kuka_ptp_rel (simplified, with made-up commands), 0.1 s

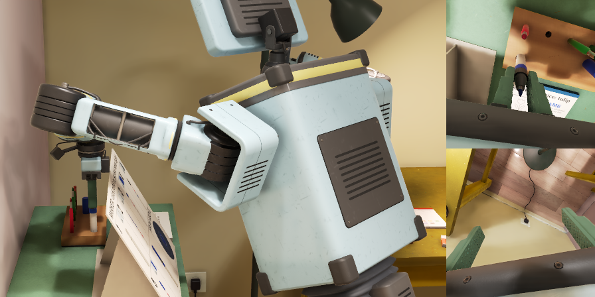R joints 113 74 -78 104 91 -99 30, 460 -441 176, -1 0 -100, 0 100 0, 110. L joints 137 43 -120 104 -78 74 107, 490 239 109, -5 3 -100, 78 -63 -6, 18. Torso joints 405. Base. Camera -866 1301 762, 63 -72 -29, -75 -66 3

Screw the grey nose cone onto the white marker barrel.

R: PTP_REL {A1 -0.04, A2 -0.06, A3 -0.04, A4 -0.03, A5 -0.03, A6 0.03, A7 0.03}
L: PTP_REL {A1 -0.62, A2 -0.36, A3 0.38, A4 -0.85, A5 0.19, A6 0.52, A7 -8.69}
L: GRIP(0.0)
